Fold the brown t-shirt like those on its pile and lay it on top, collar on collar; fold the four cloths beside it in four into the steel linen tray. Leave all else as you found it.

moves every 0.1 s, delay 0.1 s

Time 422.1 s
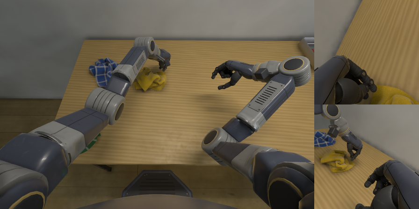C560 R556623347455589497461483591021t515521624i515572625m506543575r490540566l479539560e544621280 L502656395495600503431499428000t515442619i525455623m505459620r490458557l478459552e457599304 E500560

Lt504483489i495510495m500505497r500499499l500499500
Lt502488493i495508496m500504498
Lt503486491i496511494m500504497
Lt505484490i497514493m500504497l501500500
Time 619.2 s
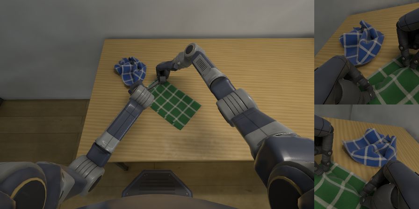C560 R499661376481595474419499558000t511538625i517549625m506545563r490543556l478542551e554601304 L481661357524595520556503418000t516462625i517449626m506455563r490457556l478458551e439629261 E500560

Rt504479499i498526501m500498508r500498505l501498507 Lt498520500i498476501m500503509r500501506l501502507
Rt504477500i498528500m500499508r500498508 Lt498524500i498473499m500501509r500502508
Rm500500505 Lt499522500m500501504r500501505l500501504
Rt500493500i499507500m500500502r500499503l500499502 Lt500509500i500491499m500500502r500501503l500501502
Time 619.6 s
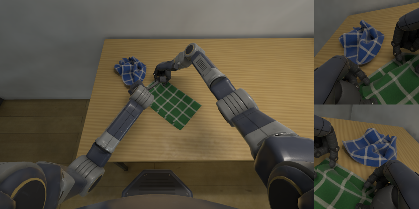C560 R499661376481595474419499558027t515517625i515576625m506543573r490541564l479540558e554601304 L481661357524595520556503418027t515483624i515424625m506457573r490460565l479460558e439629261 E500560

Rt500499500i500501500m500501502r500500502l500500501 Lt500501500i500499500m500499501r500500501
Rl500500501 Lt500499500r500500501l500500501
Rr500500501
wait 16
R499502499 L499503501
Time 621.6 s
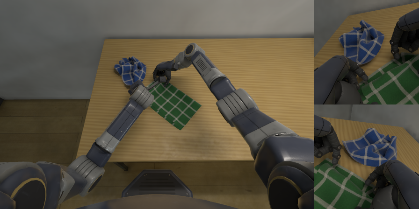C560 R499661376481595474419499558029t515516625i515577625m506544575r490540566l478539559e554601304 L481661357524595520556503418029t515484624i515423625m506456574r490460566l479461559e439629261 E500560

R498506500 L498506502
R497507502 L497507502
R497506502 L496507502
hold
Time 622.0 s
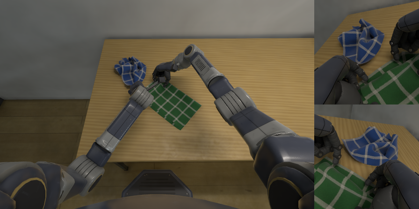C560 R498663377481595474419500558029t515516625i515577625m506544575r490540566l478539559e551599305 L480663358524595520556503417029t515484624i515423625m506456574r490460566l479461559e439629261 E500560

hold
R500499498
hold
Rt500504500i500496500 Lt500496500i500504500
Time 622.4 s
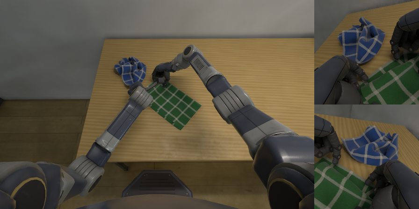C560 R498664378481595474419499558029t515516625i515577625m506544575r490540566l478539559e551599305 L479664359524595520557503418029t515484624i515423625m506456574r490460566l479461560e439629261 E500560

Rt500505500
Rt500505500i500496500 Lt500496500i500505500
Rt500505500i500496500 Lt500496500i500504500
Rt500504500i500496500 Lt500496500i500504500
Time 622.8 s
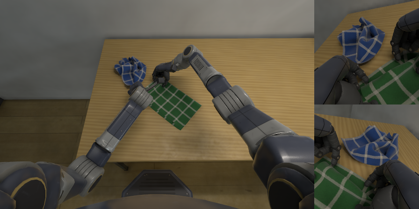C560 R498664378481595474419499558022t515521625i515573625m506544575r490540566l478539559e551599305 L479664359524595520556503418023t515479624i515428625m506456574r490460566l479461560e439629261 E500560

Rt500504500i500496500 Li500504500
Rt500505500i500496500 Lt500496500i500504500
Rt499505500i499496500 Lt500496500i500504500
Rt499505500i499496500 Lt500496500i500504500
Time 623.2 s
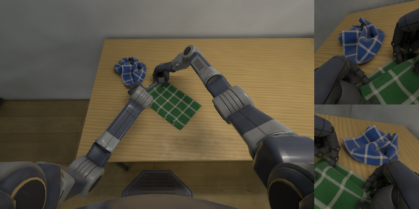C560 R498664378481595474419499558014t515527625i515568625m506544575r490540566l478539559e551599305 L479664359524595520556503418016t515475624i515432625m506456574r490460566l479461560e439629261 E500560

Rt500505500i500495500 Lt500496500i500504500
Rt500505500i500495500 Lt500496500i500504500
Rt500505500i500495500 Lt500496500i500504500
Rt500505500i501495500 Lt500496500i500505500
